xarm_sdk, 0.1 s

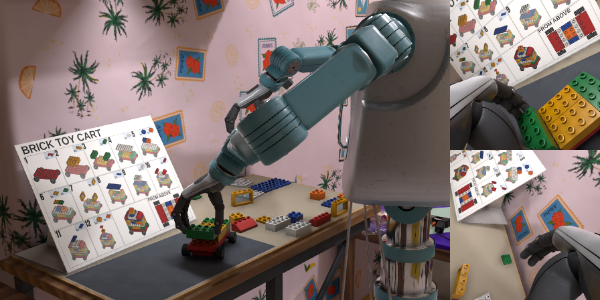R 460 -200 204, 0 0 -100, 94 34 0, 75, tips 15 2 124, 24 92 126, 7 92 126. L 421 241 81, -1 -3 -100, -100 -7 1, 57, tips 15 -11 124, 23 -83 125, 6 -83 125. Base. Camera -130 1506 585, 35 -91 -23, -93 -36 -2
right.set_servo_cartesian([460.0, -200.5, 204.4, 179.9, -0.2, 109.6])
right.set_gripper_position(661)
right.move_thumb(14.9, 2.1, 124.4)
right.move_index(24.2, 91.9, 125.6)
right.move_middle(6.7, 91.6, 125.7)
left.set_servo_cartesian([421.5, 241.1, 80.8, 179.5, -1.6, -86.0])
left.set_gripper_position(505)
left.move_thumb(14.8, -11.0, 124.4)
left.move_index(23.4, -83.0, 125.4)
left.move_middle(6.0, -83.1, 125.0)
base.move(0.0, 0.0, 0.0)

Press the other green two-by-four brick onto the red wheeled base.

right.set_servo_cartesian([460.0, -200.5, 204.3, 179.9, -0.2, 109.6])
right.set_gripper_position(658)
right.move_thumb(15.0, 2.3, 124.4)
right.move_index(24.2, 92.4, 125.5)
right.move_middle(6.6, 91.8, 125.7)
left.set_servo_cartesian([420.9, 240.7, 71.9, 179.5, -1.5, -86.1])
left.set_gripper_position(376)
left.move_thumb(18.3, -49.6, 114.3)
left.move_index(21.7, -61.2, 122.4)
left.move_middle(5.4, -63.3, 120.1)
base.move(-0.1, -0.1, 0.0)
